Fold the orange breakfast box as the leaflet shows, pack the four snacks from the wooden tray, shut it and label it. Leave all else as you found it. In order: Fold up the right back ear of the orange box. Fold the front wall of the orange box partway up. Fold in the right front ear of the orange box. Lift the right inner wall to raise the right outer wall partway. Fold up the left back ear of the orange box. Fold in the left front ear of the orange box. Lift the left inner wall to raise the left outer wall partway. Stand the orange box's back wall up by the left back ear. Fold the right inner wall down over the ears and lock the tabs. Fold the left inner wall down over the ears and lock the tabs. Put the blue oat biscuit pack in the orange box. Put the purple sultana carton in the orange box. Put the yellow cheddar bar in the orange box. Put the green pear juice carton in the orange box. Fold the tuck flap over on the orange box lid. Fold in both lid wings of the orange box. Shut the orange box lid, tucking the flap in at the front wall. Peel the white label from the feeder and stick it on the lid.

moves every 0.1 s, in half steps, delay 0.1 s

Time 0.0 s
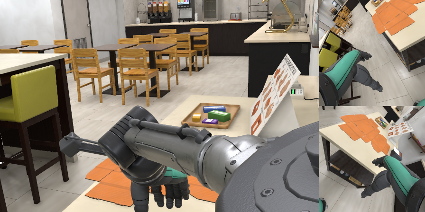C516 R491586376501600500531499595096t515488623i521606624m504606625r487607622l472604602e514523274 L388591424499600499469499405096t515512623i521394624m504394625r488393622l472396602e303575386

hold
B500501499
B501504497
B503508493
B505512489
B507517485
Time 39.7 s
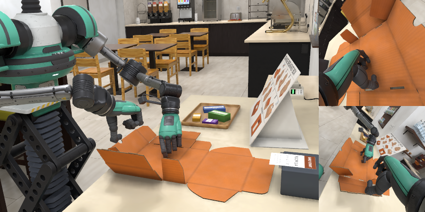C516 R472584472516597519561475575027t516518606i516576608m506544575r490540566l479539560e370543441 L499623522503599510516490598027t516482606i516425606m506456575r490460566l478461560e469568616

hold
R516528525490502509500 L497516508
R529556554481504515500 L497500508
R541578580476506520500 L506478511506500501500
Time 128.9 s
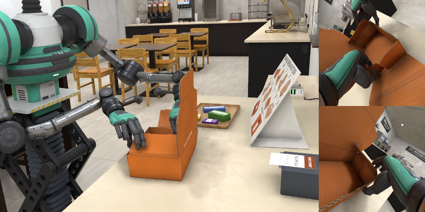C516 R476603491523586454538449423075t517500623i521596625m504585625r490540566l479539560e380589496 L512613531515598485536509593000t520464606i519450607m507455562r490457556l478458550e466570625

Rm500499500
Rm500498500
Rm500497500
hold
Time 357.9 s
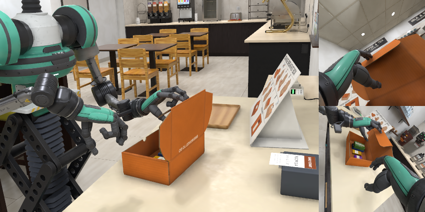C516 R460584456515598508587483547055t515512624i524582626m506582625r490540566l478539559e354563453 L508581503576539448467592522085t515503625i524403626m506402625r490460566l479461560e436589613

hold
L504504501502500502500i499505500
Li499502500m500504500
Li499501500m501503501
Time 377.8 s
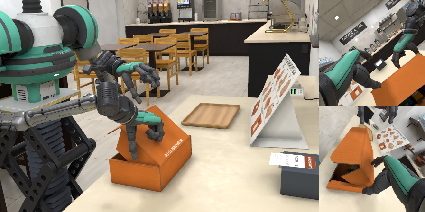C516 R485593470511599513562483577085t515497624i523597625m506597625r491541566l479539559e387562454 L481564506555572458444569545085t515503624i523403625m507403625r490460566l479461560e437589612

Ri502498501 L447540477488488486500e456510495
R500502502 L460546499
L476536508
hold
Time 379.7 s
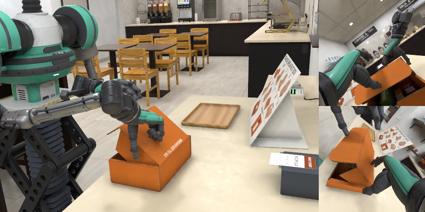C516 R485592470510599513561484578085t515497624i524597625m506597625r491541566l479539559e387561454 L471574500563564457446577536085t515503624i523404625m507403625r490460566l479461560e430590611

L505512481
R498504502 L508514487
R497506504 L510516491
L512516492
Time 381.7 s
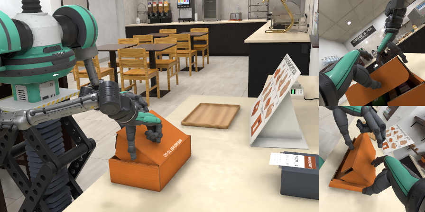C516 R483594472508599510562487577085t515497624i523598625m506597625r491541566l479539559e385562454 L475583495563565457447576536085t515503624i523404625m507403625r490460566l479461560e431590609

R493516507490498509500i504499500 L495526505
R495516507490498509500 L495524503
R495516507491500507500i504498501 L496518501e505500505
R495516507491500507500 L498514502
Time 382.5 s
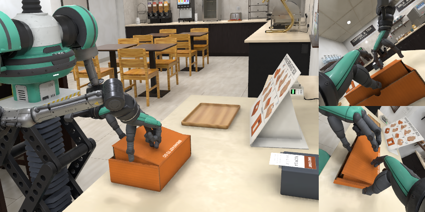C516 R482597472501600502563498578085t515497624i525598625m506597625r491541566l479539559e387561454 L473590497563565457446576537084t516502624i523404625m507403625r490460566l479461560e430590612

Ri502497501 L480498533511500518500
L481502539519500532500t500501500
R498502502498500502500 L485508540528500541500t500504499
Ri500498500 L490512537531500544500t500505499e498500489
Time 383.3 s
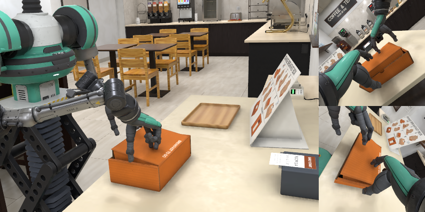C516 R482598473500600501562499578085t515497624i525597625m506597625r491541566l479539559e387561454 L467594510531593479424538552085t515503624i523404625m507403625r490460566l479461560e431590613

L500498500
hold
Rt500505500i499495500m500496500 L500504500
Rt500511500i499490500m500490500 L500516500
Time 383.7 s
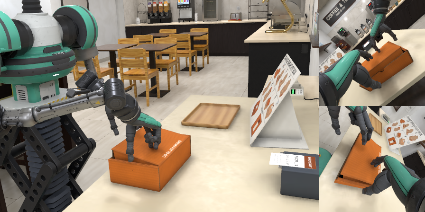C516 R482597473500600500562500578082t515498624i524595625m506596625r491541566l479539559e387561454 L467594510531593479423538552085t515503624i523404625m507403625r490460566l479461560e431590613

R498498498t500513500i500486500m500488500 L500530500500502500500
R497488495t500512500i500486500m500488500 L500540500
R494474489500502500500t500512500i500487500m500488500 L502542502
R487454482503510496500t500511500i500488500m500488500 L502540502
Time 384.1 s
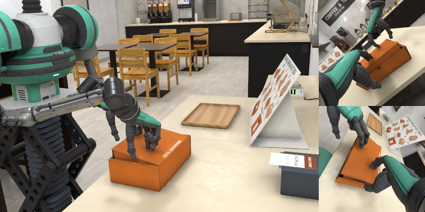C516 R481595472500600500562500578051t515514624i524579625m506580625r491541566l479539559e387560453 L467601510531593479424538553085t515503624i524403625m507403625r490460566l479461560e430590616

R475444469505520493500t500509500i500488500m500488500 L500536502
R459448457509538485500t500509500i500496500m500493500 L500536500
R448454449514552480500t500502500i500496500m500495500 L500532500
R438460445516562476500t500503500i500497500m500497500 L500526500m500501501
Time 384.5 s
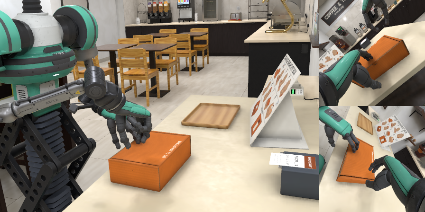C516 R474585464510599504578489561030t515524624i524569625m506569625r491541566l479539559e371558448 L467607510531592478424538553085t515503624i524403625m506403624r490460566l479461560e429590618

R438460445516564474500t500501500i499500500m500499500 L498522500m500501501
R446466450516560476500t500511498i499496499m500495498r499500498l500501499 L500520500m500502502
R458472460513548482500t500502500i500499500m500499500r499500500l500501500 L502520498503502505500m500504502
R480486476508526491500t500506499i500497500m500497500r500500499 L504518499
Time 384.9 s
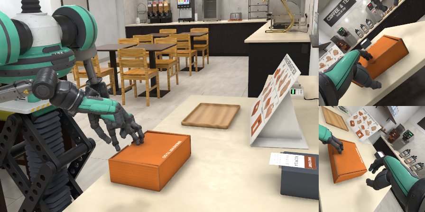C516 R463577455529596507592471525020t515530624i523566625m506565624r490541565l479539559e345549446 L466608510533591477425541552088t515503624i523401625m506400624r490460566l479461560e428590619

Rt500497501i501501501m500502501 Li501503501m500506502
R505502497r500500501l500499501 Lm501507502
R502504498500500500500i500501500r500500501 Li501504501
Lm501507502
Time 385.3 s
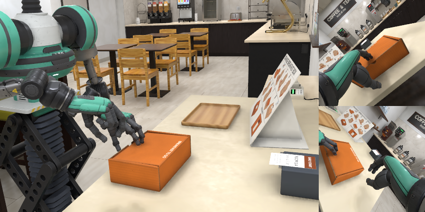C516 R463576454530595507593469521024t515528624i524566625m506566625r490540566l478539560e343548447 L467608510534591476425541552087t515503624i524402625m506400624r490460566l479461560e428590619

Lm500508502
Li500504500
Lm500509502
Li500504501m500509503
R505502497 Lm500510503
hold
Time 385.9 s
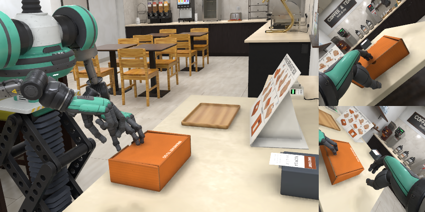C516 R463577454531595506593469521024t515528624i523566625m506567625r490541566l478539560e343548447 L467607510534591476425541552086t515503624i524403626m506401625r490460566l479461560e428590619

Lm501510502
hold
Lm501511501
Lt500499500m501507501
L500516498t500495500i500504500m500506500
L500508500t500495500m500505500
L500494500t500495500e512498492
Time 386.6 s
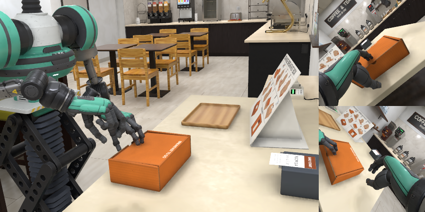C516 R463577454530595507593469521024t515528624i523566625m506567625r490541566l478539560e343548447 L467607510534591476425541552083t515500624i524404625m506401625r490460566l479461560e428590619

L500480500t500495500i500505500
L501452504t500495500i500505500m500505500
L507422509t500495500i500505500m500505500
L509408518t500495500i500505500m500505500
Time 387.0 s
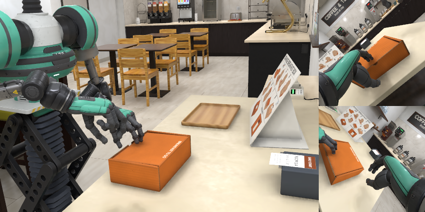C516 R463577454530595507593469521024t515528624i523566625m506567625r490541566l478539560e343548447 L467601511531593478424538553071t515494624i524409625m506407625r490460566l479461560e430590617

L512410524t500496500i500505500m500505500
L509436520t500496500i500505500m500505500
L504470511t500496500i500505500m500505500
Lt500496500i500505500m500505500
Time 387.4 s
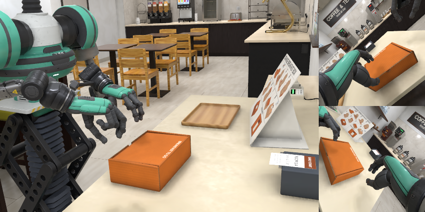C516 R463577454530595507593469521024t515528624i523566625m506567625r490541566l478539560e343548447 L469586515530593478424537554059t515489624i524416625m506413625r490460566l479461560e432590615

L500500500t500496500i500505500m500505500
Lt500496500i500505500m500505500
Li500505500m500505500
Lt500497500i500505500m500505500
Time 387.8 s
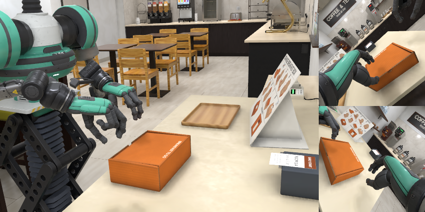C516 R463577454530595507593469521024t515528624i523566625m506567625r490541566l478539560e343548447 L469586515531593478424537554048t515484624i524422625m506420625r490460566l479461560e432590615

Lt500496500i500505500m500505500
Li500505500m500505500
Lt500496500i500505500m500505500
Lt500496500i500505500m500505500
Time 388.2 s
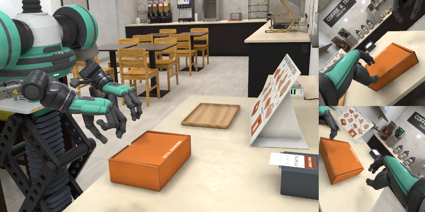C516 R463577454530595507593469521024t515528624i523566625m506567625r490541566l478539560e343548447 L469586515531593478424537554038t515480624i524429625m506426625r490460566l479461560e432590615

Lt500496500i500505500m500505500 B501500508
Lt500496500i500505500m500505500 B504500524
Lt500496500i500505500m500505500 B507500542
Lt499496500i500505500m500505500 B509501557
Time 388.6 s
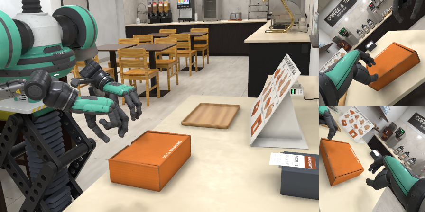C516 R468577457530595508592469525024t515528624i523566625m506567625r490541566l478539560e351548444 L471586518532593480422538550027t516476624i524435625m506433625r490460566l479461560e430590617

Lt499495500i500505500m500505500 B510501566
R502500500 Lt500495500i500506500m500505500 B511501570
Lt500495500i500506500m500505500 B511501567
Lt500495500i500506500m500505500 B509501559
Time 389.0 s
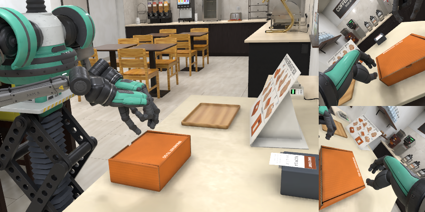C516 R490577472528595513586469541024t515528624i523566625m506567625r490541566l478539560e378548438 L482586532535593486414537536014t515470624i524442626m506439625r490460566l479461560e423590623

Lt500495500i500506500m500505500 B507501545
Lt500495500i499505500m500505500 B504500527
Lt500495500m500505500
Lt500495500m500505500
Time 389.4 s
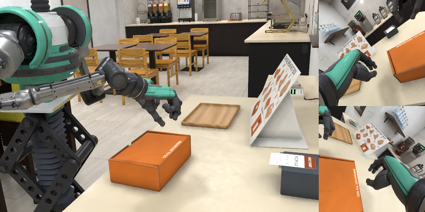C516 R502577483526595516581469550024t515528624i523566625m506567625r490541566l478539560e391548437 L488586542536593489411537526002t515464625i524448626m506445626r490460566l479461560e420590625

Lt500495500
Lt500497499i500501499m500501499
Lt501490497i499505498m500505498r500500499l500500499
Lt502479491i497511495m499511494r500500497l500500497
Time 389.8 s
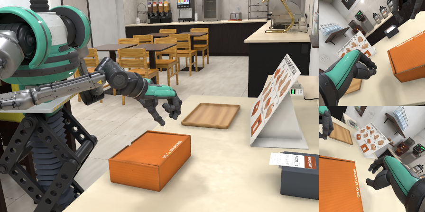C516 R501577483527595516581469550024t515528624i523566625m506567625r490541566l478539560e390548437 L487586542536593489411538526000t515460624i523450625m506449625r490460566l479461560e420590625

Lt503474488i496513494m499513493
Lt502483493i498509496m499508496r500500497l501499497
Lt501493497i501504498m501502498r500500497l501499498
Lt501500499i502501499m501499500r500500497l501499498
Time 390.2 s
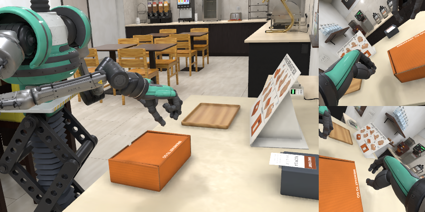C516 R501577483527595516581469550024t515528624i523566625m506567625r490541566l478539560e390548437 L487586542536593489411537526000t514456623i522450625m505452624r491460563l479460556e420590625

Li500501500r500500497l500500498
R500498500 L500498500i500501500r499499498l500500498
Re501506496 Ll500500499e505512493
Re503512494 Lr499498500e510524489
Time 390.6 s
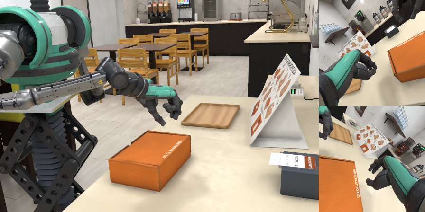C516 R501577483527595516581469550024t515528624i523566625m506567625r490541566l478539560e390548437 L487586542536593489411537526000t515458623i524450625m505450625r490460559l479460554e420590624

R500500500e505518493 L500500500r500499501l500500501e515534484
Re506518491 Le518538479
Re506522491 Le518542477
Re508526491 Li499502500e521544473
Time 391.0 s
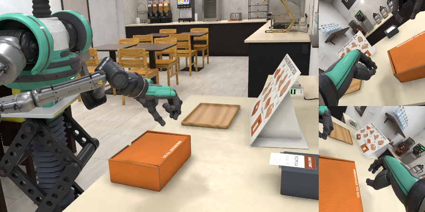C516 R501577483527595516581469550024t515528624i523566625m506567625r490541566l478539560e391552435 L487586542536593489411537526000t515458623i524450625m505450625r490459560l478459554e423597621

Re507524493 Lt500497500e521542473
R500498498e507524493 Li499502499e521538473
Re505520495 Le518532477
R500500500e505516497 L500500500e513526482
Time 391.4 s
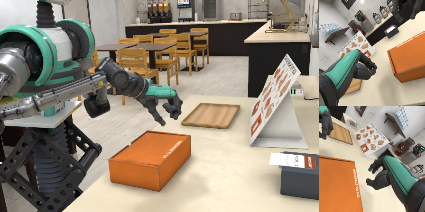C516 R501577483526595516581469550024t515528624i523566625m506567625r490541566l478539560e392557434 L487586542536593489411537526000t515458624i524450625m505450625r490459560l478459554e427605616

Re505512497 Le508516489
hold
hold
hold
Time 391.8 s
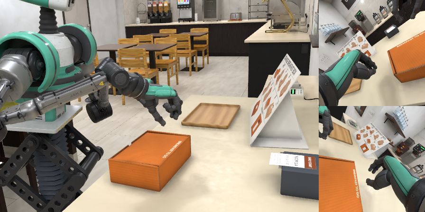C516 R501577483527595516581469550024t515528624i523566625m506567625r490541566l478539560e393558433 L487586542536593489411538526000t515458624i524450625m505450625r490459560l478459554e428607614

hold
hold
hold
R538510490500518490500
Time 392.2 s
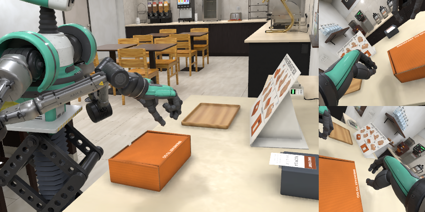C516 R501577483527595516581469550024t515528624i523566625m506567625r490541566l478539560e393558433 L487586542536593489411538526000t515458624i524450625m505450625r490459560l478459554e428607614

R577518478501536480500
R609522470503550470500e544568526
R623524468504556466500e562614555
R631526467502558464500e575638586
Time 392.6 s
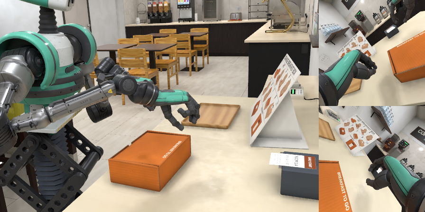C516 R520581477545589507586454524024t515527624i523566625m506567625r490541566l478539560e401570438 L487586542536593490411538526000t515458624i524450625m505450625r490459560l478459554e428607614

R631524467502560464500e584636614
R631526467502562464500e590622639
R629526469502562464500e595600658
R620524474500556465500
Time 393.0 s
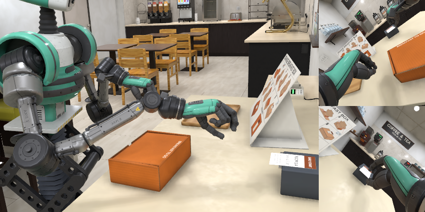C516 R547586469564576487575435490024t515527624i523566625m506567625r490541566l478539560e419593463 L487586542536593490411538526000t515458624i524450625m505450625r490459560l478459554e428607614

R601522479499548471500
R562514490499530482500
hold
hold
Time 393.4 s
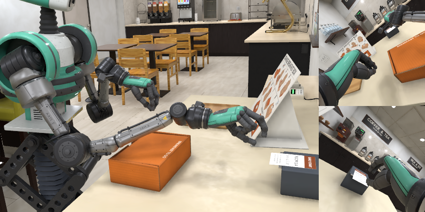C516 R561589466569567472562426475024t515527624i523566625m506567625r490541566l478539560e431598484 L487586542536593489411538526000t515458624i524450625m505450625r490459560l478459554e428607614

hold
hold
R502500500
R502504500498500498500
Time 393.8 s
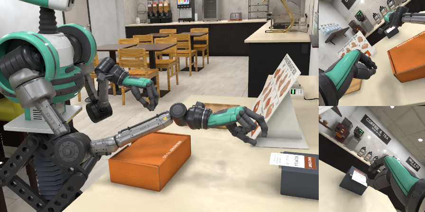C516 R561589465569567472562426474024t515527624i523566625m506567625r490541566l478539560e430598484 L487586542536593489411538526000t515458624i524450625m505450625r490459560l478459554e428607614

R502520498494502487500e490508512
R502540498492502476500e483518538
R503546496489502472500e488522569
R505538497490502476500e501516579
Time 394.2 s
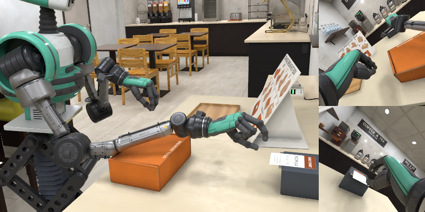C516 R562592464577555467550417478024t515527624i523567625m506567625r490541566l478539560e429600490 L487586542536593489411538526000t515458624i524450625m505450625r490459560l478459554e428607614

R502502500500500500500
hold
hold
hold
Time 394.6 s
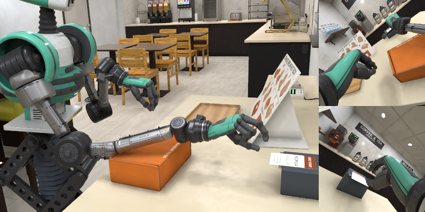C516 R562592464577555467550416478024t515527624i523566625m506567625r490541566l478539560e429600490 L487586542536593489411538526000t515458624i524450625m505450625r490459560l478459554e428607614

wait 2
Re499496482
R502502502e496488453
Re496480428
R500498498e499472421
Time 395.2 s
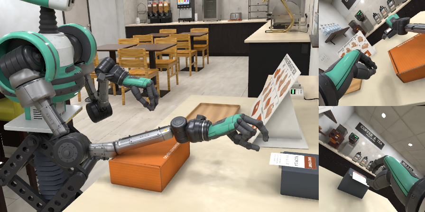C516 R562592464577555467550416478024t515527625i523566625m506567625r490541566l478539560e428598483 L487586542536593489411538526000t515458624i524450625m505450625r490459560l478459554e428607614

Re501466423
R500498502e504460426
Re507456432 L500498502
Re511452437
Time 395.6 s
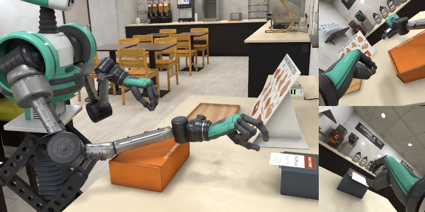C516 R562592464577555467550416478024t515527625i523566625m506567625r490541566l478539560e429591468 L487586542536593489411538526000t515458624i524450625m505450625r490459560l478459554e428607614

R500500500e512448443
R500500502500498500500e515446448
R500500502e516444454
Re519444461
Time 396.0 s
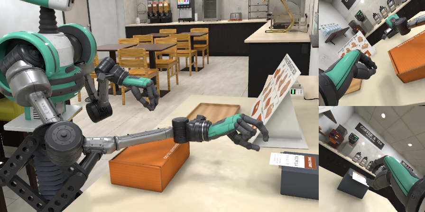C516 R562592464577555467550416478024t515527625i523566625m506567625r490541566l478539560e432580458 L487586542536593489411538526000t515458624i524450625m505450625r490459560l478459554e428607614

R500500502e519442469
Re521442473
Re522442477
Re521446481
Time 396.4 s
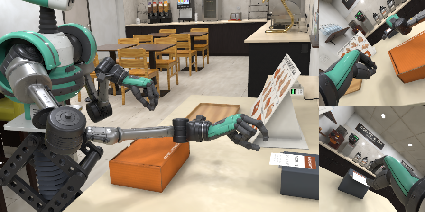C516 R562592464577555467550416478024t515527624i523566625m506567625r490541566l478539560e436569452 L487586542536593489411538526000t515458624i524450625m505450625r490459560l478459554e428607614

Re522446488
Re522444491
R500500502500500502500e523444496
Re525444498
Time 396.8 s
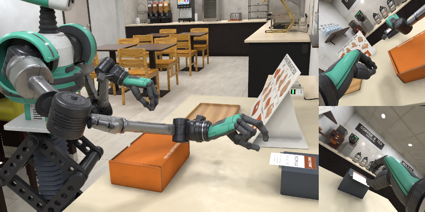C516 R562592464577555467550416477024t515527624i523566625m506567625r490541566l478539560e440558450 L487586542536593489411538526000t515458624i524450625m505450625r490459560l478459554e428607614

R500502502e526446502
Re525446506
R500500500
hold
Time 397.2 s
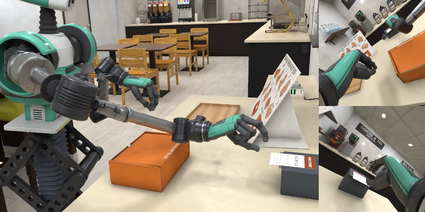C516 R562592464577555467550416477024t515527625i523566625m506567625r490541566l478539560e445548451 L487586542536593489411538526000t515458624i524450625m505450625r490459560l478459554e428607614

hold
hold
R502512500503498509500e504492503
R504524503505498517500
R507530505507500521500
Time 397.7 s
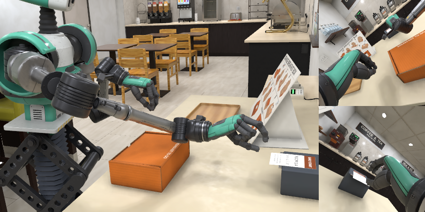C516 R562594464575558469553419477024t515527624i523566625m506567625r490541566l478539560e445547451 L487586542536593489411538526000t515458624i524450625m505450625r490459560l478459554e428607614

R507536505507500521500
R512530500506500515500
R517522495503500509500
R521512493500500500500
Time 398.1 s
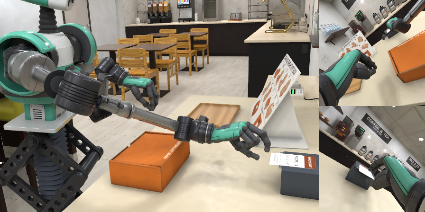C516 R564600464567568471563427473024t515527625i523566625m506567625r490541566l478539560e447548454 L487586542536593489411538526000t515458624i524450625m505450625r490459560l478459554e428607614

R524508492497500493500
R524506490496500489500
R521504493495500491500
R513502496
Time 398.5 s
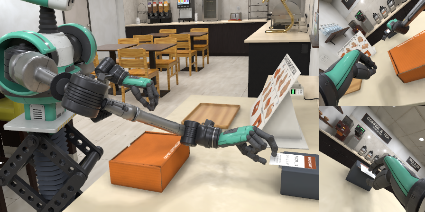C516 R569602462570565470560424475024t515527624i523566625m506567625r490541566l478539560e450552457 L487586542536593489411538526000t515458624i524450625m505450625r490459560l478459554e428607614

R504500499500500498500
hold
hold
hold
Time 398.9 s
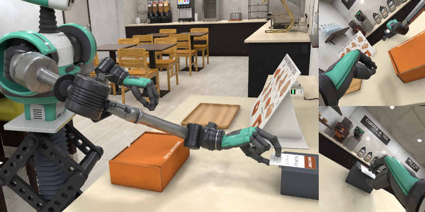C516 R570602462571564470559423475024t515527625i523566625m506567625r490541566l478539560e450552458 L487586542536593489411538526000t515458624i524450625m505450625r490459560l478459554e428607614

hold
hold
R496496499
hold
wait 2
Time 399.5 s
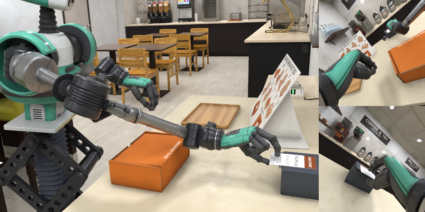C516 R569602462571564470558423475024t515527624i523566625m506567625r490541566l478539560e450552457 L487586542536593489411538526000t515458624i524450625m505450625r490459560l478459554e428607614

R500500502t500503500i500499500m500498500 L535500520507522507500e544486540
Rt500506500i500496500m500495500 L572500545514546514500e572474567
Rm500495500e502494500 L601498564519564519500e581462574
Rt500505500i500496500m500495500 L608498569519570521500
